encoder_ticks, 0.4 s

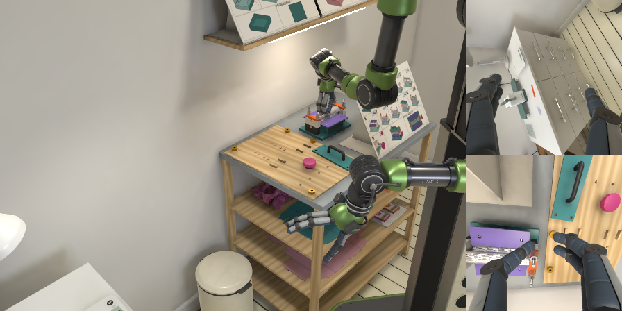R joints 75 0 95 -29 -80 -121, 142 -619 152, 5 12 -99, 69 72 12, 28, tips 0 -23 145, 12 22 147, -12 22 147. L joints -5 -26 121 0 -85 0, 416 191 198, 76 -7 -65, -64 6 -76, 126, tips 0 75 145, 12 -74 147, -12 -74 147. Torso joints 838. Base. Camera 657 1027 996, -6 -85 -52, -99 10 -6
2904,2053,3132,1714,1138,667,28,0,-23,145,12,22,147,-12,22,147,1991,1749,3422,2047,1085,2048,126,0,75,145,12,-74,147,-12,-74,147,838,0,0,2048

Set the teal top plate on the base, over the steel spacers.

2902,1873,3253,1774,1175,813,28,0,-22,145,12,22,147,-12,22,147,1992,1749,3422,2048,1085,2047,126,0,75,145,12,-74,147,-12,-74,147,838,0,0,2048
